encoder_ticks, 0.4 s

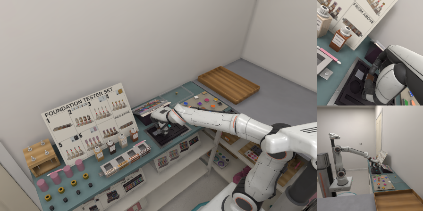R joints -12 -6 119 -36 33 21, 606 74 25, 10 -10 -99, 99 0 10, 9, tips 25 45 155, 25 86 157, 9 64 89, -15 61 80, -31 59 72. Torso joints 296. Base. Camera -45 585 930, 60 -46 -66, -61 -79 0
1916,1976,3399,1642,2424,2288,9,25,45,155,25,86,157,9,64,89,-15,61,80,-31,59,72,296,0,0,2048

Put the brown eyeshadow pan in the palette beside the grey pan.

1919,1977,3398,1646,2421,2285,0,26,54,151,26,78,154,9,64,89,-15,61,80,-30,59,73,296,0,0,2048
